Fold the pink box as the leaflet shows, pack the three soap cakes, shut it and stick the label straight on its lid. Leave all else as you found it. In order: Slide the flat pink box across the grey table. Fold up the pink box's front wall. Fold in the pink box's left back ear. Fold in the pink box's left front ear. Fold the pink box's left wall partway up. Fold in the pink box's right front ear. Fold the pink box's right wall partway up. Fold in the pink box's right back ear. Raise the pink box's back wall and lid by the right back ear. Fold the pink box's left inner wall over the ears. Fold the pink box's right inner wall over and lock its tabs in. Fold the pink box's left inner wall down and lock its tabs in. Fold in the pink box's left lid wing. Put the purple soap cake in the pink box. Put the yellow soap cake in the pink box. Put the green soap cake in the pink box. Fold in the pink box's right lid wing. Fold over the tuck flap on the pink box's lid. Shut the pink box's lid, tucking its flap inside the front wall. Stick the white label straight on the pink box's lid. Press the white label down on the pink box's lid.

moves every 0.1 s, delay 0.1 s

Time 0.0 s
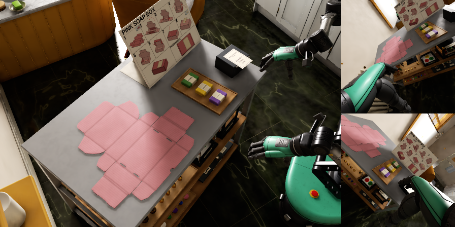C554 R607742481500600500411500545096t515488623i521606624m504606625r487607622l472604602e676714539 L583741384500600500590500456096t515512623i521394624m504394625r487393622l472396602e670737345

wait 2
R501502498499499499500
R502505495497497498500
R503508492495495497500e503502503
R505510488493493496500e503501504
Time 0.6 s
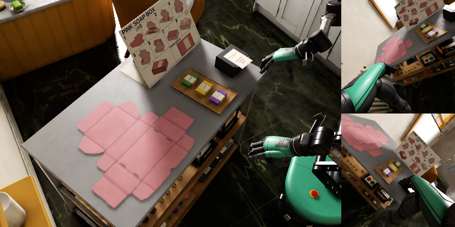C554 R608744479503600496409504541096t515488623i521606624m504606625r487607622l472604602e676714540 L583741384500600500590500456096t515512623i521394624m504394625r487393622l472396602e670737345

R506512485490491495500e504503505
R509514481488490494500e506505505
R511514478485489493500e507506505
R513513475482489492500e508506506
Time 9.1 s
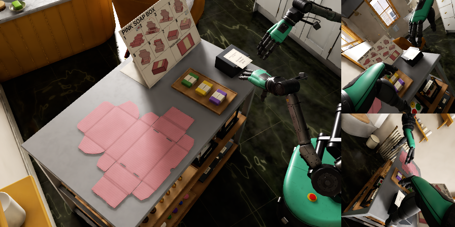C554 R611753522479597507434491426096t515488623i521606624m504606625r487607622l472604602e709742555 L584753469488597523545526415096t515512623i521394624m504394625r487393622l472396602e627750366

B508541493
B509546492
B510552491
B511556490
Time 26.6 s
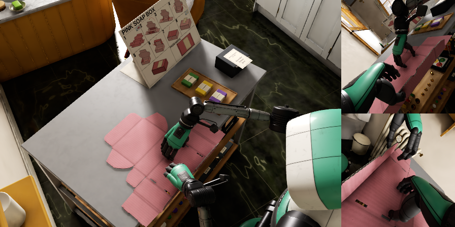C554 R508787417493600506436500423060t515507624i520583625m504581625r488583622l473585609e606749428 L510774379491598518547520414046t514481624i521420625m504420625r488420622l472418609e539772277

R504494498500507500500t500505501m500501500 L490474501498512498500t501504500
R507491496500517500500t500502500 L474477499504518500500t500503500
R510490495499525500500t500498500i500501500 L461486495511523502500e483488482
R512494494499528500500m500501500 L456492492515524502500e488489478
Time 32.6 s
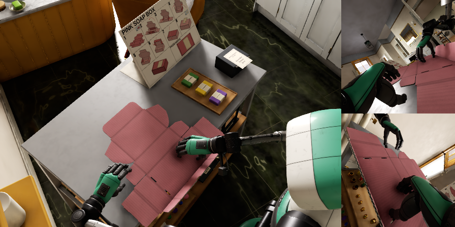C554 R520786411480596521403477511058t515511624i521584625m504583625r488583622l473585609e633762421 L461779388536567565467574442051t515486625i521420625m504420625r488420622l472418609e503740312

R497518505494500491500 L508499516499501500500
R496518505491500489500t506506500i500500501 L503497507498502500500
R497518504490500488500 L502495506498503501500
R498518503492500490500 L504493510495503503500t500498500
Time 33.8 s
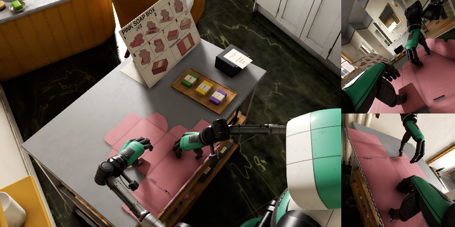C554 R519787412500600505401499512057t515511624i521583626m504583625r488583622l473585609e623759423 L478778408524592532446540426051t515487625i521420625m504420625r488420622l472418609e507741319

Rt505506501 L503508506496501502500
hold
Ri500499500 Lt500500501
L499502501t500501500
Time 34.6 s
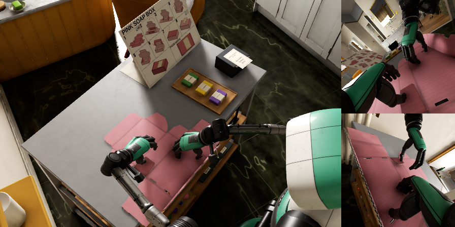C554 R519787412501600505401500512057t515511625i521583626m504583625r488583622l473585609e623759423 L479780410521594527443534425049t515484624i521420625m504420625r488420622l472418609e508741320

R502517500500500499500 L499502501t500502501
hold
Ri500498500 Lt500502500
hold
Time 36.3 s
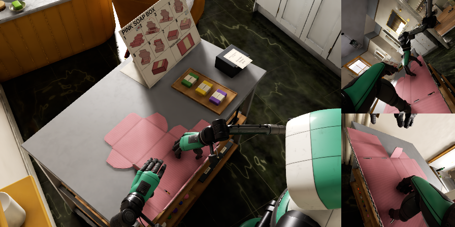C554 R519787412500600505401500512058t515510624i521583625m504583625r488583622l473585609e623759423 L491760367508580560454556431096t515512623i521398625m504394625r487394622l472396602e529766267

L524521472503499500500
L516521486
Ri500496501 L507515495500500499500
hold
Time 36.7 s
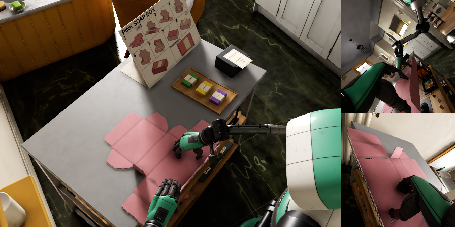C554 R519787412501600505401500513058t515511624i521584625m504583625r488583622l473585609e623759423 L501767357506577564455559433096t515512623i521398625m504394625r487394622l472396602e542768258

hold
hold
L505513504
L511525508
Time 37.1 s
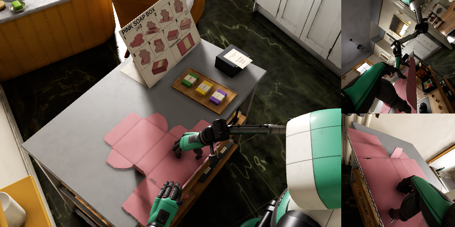C554 R519787412500600505401499512058t515510624i521583626m504583625r488583622l473585609e623759423 L501768356506577564455559433096t515512623i521398625m504394625r487394622l472396602e543768258

L513527515
L512522522
L501512523
Ri500496500 L489502521
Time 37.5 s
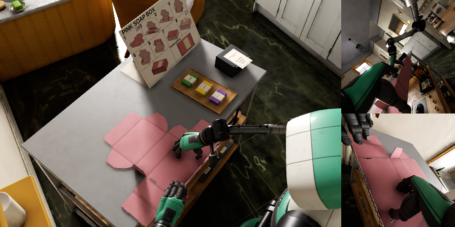C554 R519787412500600505401499512057t515511624i521583626m504583625r488583622l473585609e623759423 L507778363506577564455559433096t515512623i521398625m504394625r487394622l472396602e546770262

L482495520
Ri500496499 L480492521
Rt503507500 L485492525
L491492529
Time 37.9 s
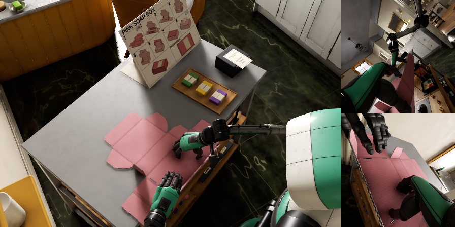C554 R519787412500600505401499512057t515511624i521583626m504583625r488583622l473585609e623759423 L500777371506577564455559433096t517513623i521398625m504394625r487394622l472396602e539770268

L499494530t497499500
L507496529
L515499526
L520502522t498498501
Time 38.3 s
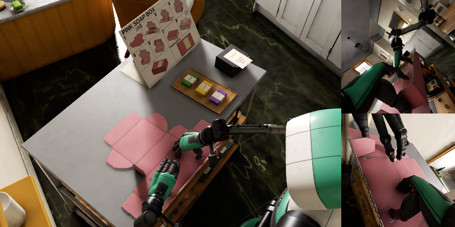C554 R519787412501600505401500513058t515510624i521583625m504583625r488583622l473585609e623759423 L500774383506577563455559433096t516514622i521398625m504394625r487394622l472396602e535771277

Rt503508501i500496501 L523504516
L523505510t499497501
L516505505t500496501
L508504503t501497501
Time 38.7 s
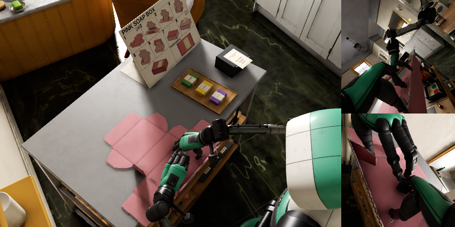C554 R519787412501600505401500513057t515511625i521583625m504583625r488583622l473585609e623759423 L511775390506577563455559433096t513513623i521398625m504394625r487394622l472396602e539773278

Rt503507500i501495500 Lt502498501
L500501501
Lt503499501
Rt503507499 L499501501500500500500t503500500
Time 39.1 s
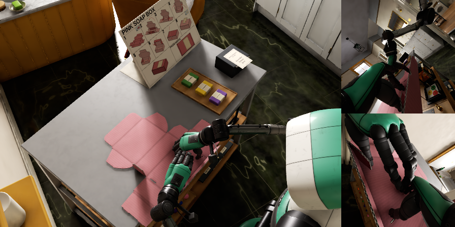C554 R519787412501600505401500513057t515511625i521583626m504583625r488583622l473585609e623759423 L512775390506577564455559433096t513511623i521398625m504394625r487394622l472396602e540773278

hold
hold
hold
Rt503508500
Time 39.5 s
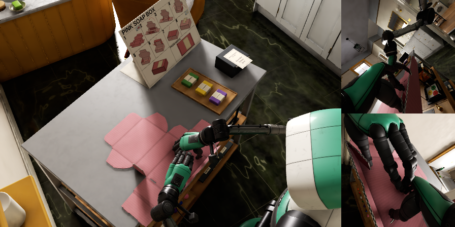C554 R519787412500600505401499513058t515510624i521583625m504583625r488583622l473585609e623759423 L512775390506577564455559433096t515511623i521398625m504394625r487394622l472396602e540773278

L498501501t500494502i500499500m500501500r500501500l500501501
L494500500t500488502i500505500m500507500r500507500l500505503
L488499499t500485501i500510500m500512500r500511500l500508504
Ri500495500 L480498495i500511500m500512500r500511500l500508504
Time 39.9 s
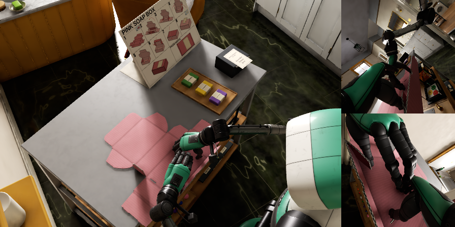C554 R519787412500600505401499513058t515510624i521583625m504583625r488583622l473585609e623759423 L510775389506577564455559433084t515501625i521404626m504400625r488400622l472400605e539772278

L474497490t500492499i500510499m500512500r500511500l501508504
Rt503509500 L469496482499502497500t500491500i500511500m500512500r500511500l501507503e486495499
L466495474498504494500t500493500i500510500m500512500r500511500l500510502e483493497
L464496463499501491500t500494500i500505500m500505500r500509500l500505501e487493490
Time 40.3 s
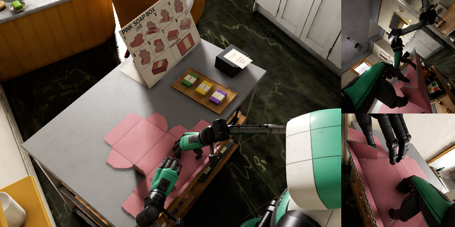C554 R519787412500600505401499513058t515510624i521583625m504583625r488583622l473585609e623759423 L498773381511577563455560434059t515490625i521417625m504416625r488414622l473411609e532770278

L464498454500496487500t500496500i500503500m500504500r500505500l500504500
L470502448502488486500t500496500i500503500r500503500l500504500
L478506446504480486500t500501500i500501500m500501500l500501500
Rt502509501 L488512450505475490500t500497500i500503500m500502500l500502500
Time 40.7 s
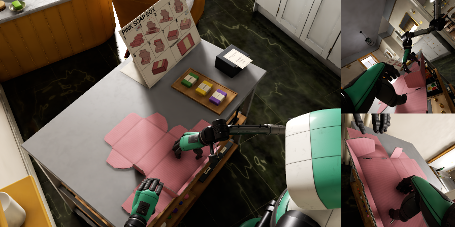C554 R519787412500600505401499513058t515510624i521583625m504583625r488583622l473585609e623759423 L487772363515573567474568432051t515486625i521420625m504419625r488419622l473417609e533769271

L495517457505472494500t500500499i500499500m500501500
L499517468504476497500t500499500
L501514478503482499500t500501500i500499500
L501509489501490500500
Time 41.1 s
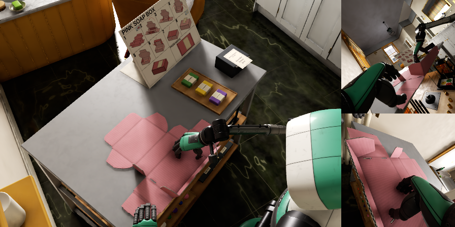C554 R519787412501600505401500513057t515511625i521583625m504583625r488583622l473585609e623759423 L484777345496567574504574433050t515486624i521420625m504420625r488420622l473418609e556771260

hold
hold
L498501502500500499500
Rt503509499
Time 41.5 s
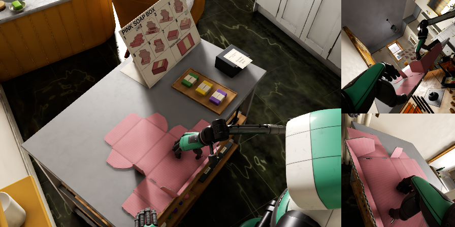C554 R519787412501600505401500513057t515511625i521583625m504583625r488583622l473585609e623759423 L484779343491567574508574434051t515486624i521420625m504420625r488420622l473418609e563771260

L499508502500499500500
Ri500494500 L499517502
L497525503500498500500
L494528505500498500500
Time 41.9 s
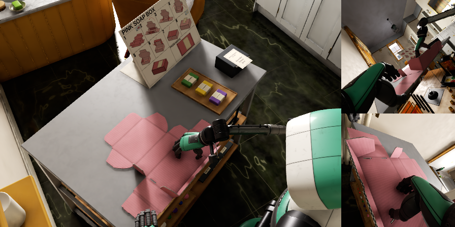C554 R519787412500600505401500513057t515511624i521583625m504583625r488583622l473585609e623759423 L484785344490566574509575434051t515486624i521420625m504420625r488420622l473418609e564772262

L489521511
L483507517
L484493517499502500500
Rt503509500 L490483513499505500500
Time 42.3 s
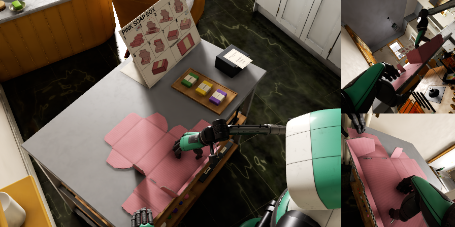C554 R519787412500600505401500513058t515510624i521583625m504583625r488583622l473585609e623759423 L479789349490566574509575434051t515486624i521420625m504420625r488420622l473418609e558774266

L497474510499510499500
L501469509500515499500
Ri501494500 L503468512500519500500
L505469515499521500500
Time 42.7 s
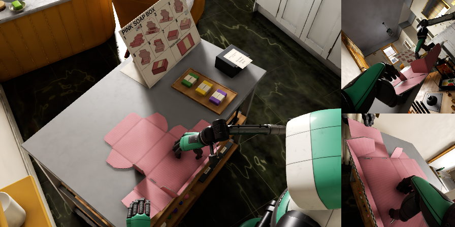C554 R519787412500600505401500513058t515511624i521583625m504583625r488583622l473585609e623759423 L480776354506566575495575434052t515487624i521420625m504420625r488420622l473418609e545772266

L507469519498522500500t500499500
L509470523496522501500
L512472528493520502500t500497500
Ri500493500 L515474532489519504500t499497500
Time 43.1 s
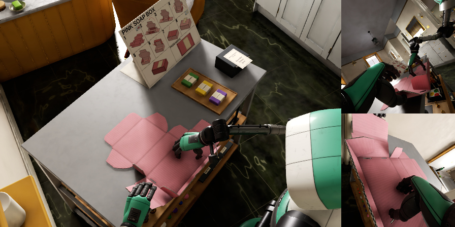C554 R519787412500600505401500513058t515510624i521583625m504583625r488583622l473585609e623759423 L485763363527571565473570434053t515488624i521420625m504420625r488420622l473418609e528766272

L518479536487517507500
L520485540486514509500t499497500
L522493541486511509500t499497500
L522498540487509508500
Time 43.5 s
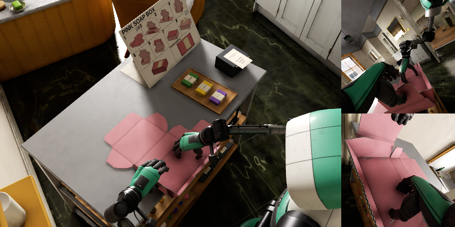C554 R519787412500600505401500513058t515510624i521583625m504583625r488583622l473585609e623759423 L494756378530586542450552430051t515486625i521420625m504420625r488420622l473418609e514759284

L518498532490505507500
Rt503510501 L512494523491499507500
L505484512490489507500
L499473505489481507500
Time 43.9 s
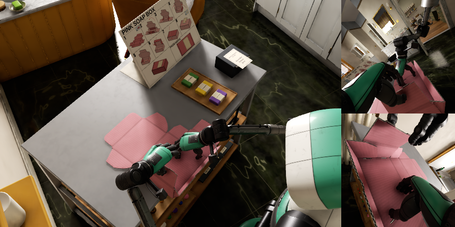C554 R519787412500600505401500513058t515510625i521583625m504583625r488583622l473585609e623759423 L500754387522593529445536425051t514486625i521420625m504420625r488420622l473418609e510755292

L498473502491479506500
L500480503493481504500t501498499
Rt503510499 L501490503495488502500t501501500
L500497502498495501500
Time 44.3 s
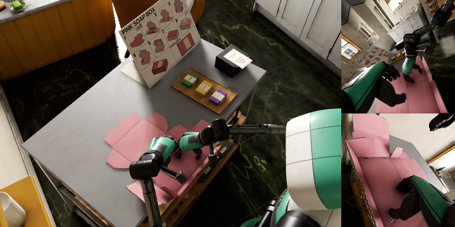C554 R519787412501600505401500513057t515511625i521583625m504583625r488583622l473585609e623759423 L500744388507598520467521408049t515484624i521420625m504420625r488420622l473418609e505750292

hold
Lt500501500
R502516500t502508500i500495501m500502500r500502500l500502500 Lt500502500i500499500m500499500r500499500l500499500
R502509500t502501500i501501501m500507500r500507500l500506499 L498507502499497500500t500504500i500497500m500497500r500497500l500497500
R502499500500501499500t503494501i501509501m500513500r500513500l500509498 L499514503498492500500t500503500
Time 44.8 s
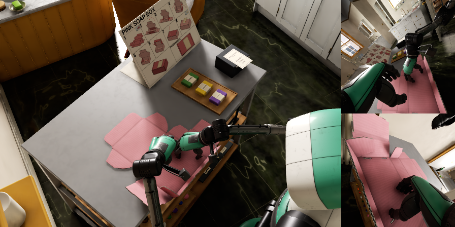C554 R519787412500600505401500513058t515511624i521583625m504583625r488584622l472586609e623759423 L500744388506598520468521408051t515486624i521420625m504420625r488420622l473417609e505750292

R502484499t502484501i501516500m500516500r500514500l500511496 L501521504497487500500
R501468499500501499500t499477499i500520498m500517500r500513500l500512495 L502526504496482500500
R502460499501499501500i499512499r500509500l500509495 L503529503495480501500
R505462501502496504500i499507498r500507500l500506497 L503531502495480501500
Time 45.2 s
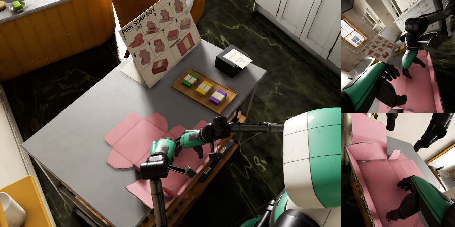C554 R519780412501600504401501514087t517497625i522599626m504600626r488599622l472598605e621758424 L500752389503599516486516402056t515489624i521418625m504417625r488417622l473414609e508753289

R511467506503489509500t499496499r500505500 L501534500494479502500
R517473511504481514500 L500538497494478502500
R522478513505475518500 L501538495494479502500
R525480513505474520500 L501537495494482502500
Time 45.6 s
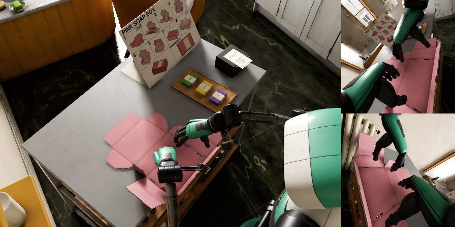C554 R524764415484598508401484493096t515488623i521602625m504606625r487607622l472604603e635752431 L500769388497600506520507402056t515489624i521417625m504417625r488417622l473414609e514759286

R528486511502474520500 L500530497495488502500
R531493509499475518500e559475498 L499522498497494501500
R532497510498477518500e547488487 L499517499
R532500510497477518500e534504478 L500515500
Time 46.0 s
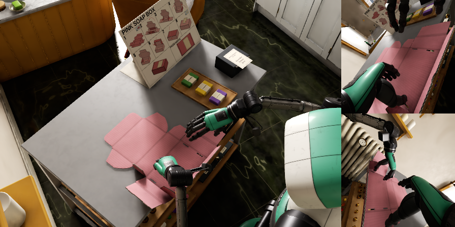C554 R534759418458591501416462461096t515488623i521602625m504606625r487607622l472604603e655744432 L500780387495600500535501406056t515489624i521417625m504417625r488417622l473415609e517761285

R529504508497480515500 L501514500
R522508502498487511500 L500514500
R515514496498493505500 L500515500
R511518492499497501500 L500513500
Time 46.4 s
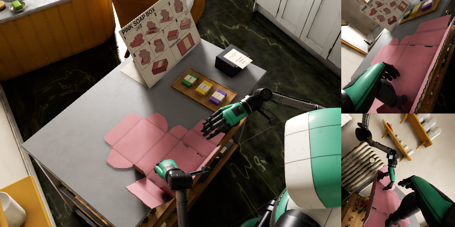C554 R545759420441579485440444442096t515488623i521602625m504606625r487607622l472604603e665747422 L500786387495600499535501406056t515489624i521417625m504417625r488417622l473415609e519763284

R508518492 L500516499
R505515494 L500519499
R503511497 L500521499i501498500
hold
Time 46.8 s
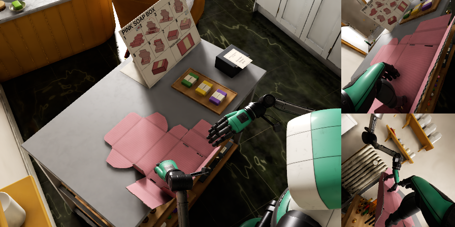C554 R549766416440578483443443441096t515488623i521602625m504606625r487607622l472604603e669750416 L500787387494600501535503406058t514491624i520419625m504418625r488417622l473415609e519763284

L500521498t502497501i502496501
hold
Lt502496501
Li502495501
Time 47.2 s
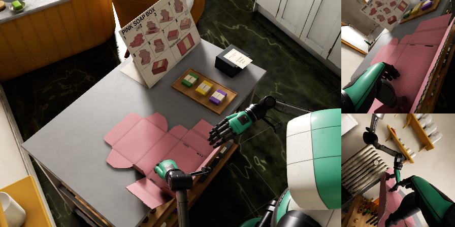C554 R550767416440578483443443441096t515488623i521602625m504606625r487607622l472604603e669750416 L500787387494600500535502407058t514491624i520419625m504417625r488417622l473415609e519763284

Lt502496501
R496501502 Lt502495501i502494501
R495501503 Li502494500
hold
Lt502495501i502493500
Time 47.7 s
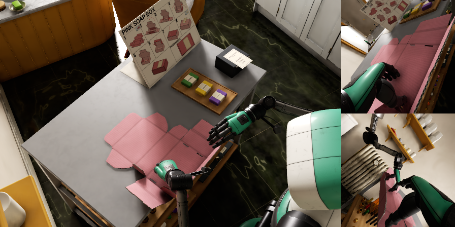C554 R549767416440578483443443441096t515488623i521602625m504606625r487607622l472604603e668751417 L500787387495600500535502407057t514490624i521419625m504417625r488417622l473415609e519763284

hold
L500522498500500500500t503495501
R498508498 Lt503495500
R496520492 L500522499i502493500
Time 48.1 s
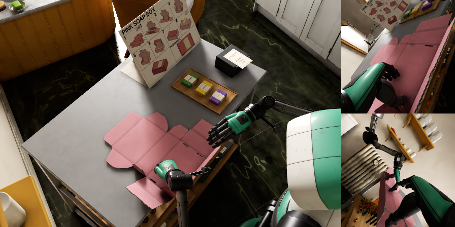C554 R549767416440578483443443441096t515488623i521602625m504606625r487607622l472604603e668751416 L500787387494600500536503407057t515490625i521418625m504417625r488417622l473415609e519763284

R491527487 Lt503495500i502493500
R482526484 Li502492500
R477518490e484510502 Lt503494501
R477507501e482507507
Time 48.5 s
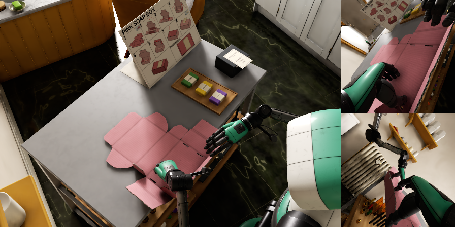C554 R545777410440578483443443441096t515488623i521602625m504606625r487607622l472604603e664756414 L500787387494600500536502407058t515490624i522417625m504417625r488417622l473415609e519763284

R478498511e480504510 Li501493501
R476492515e477504512
R473489513e475503512 Lt503494500
R470489508e473504511
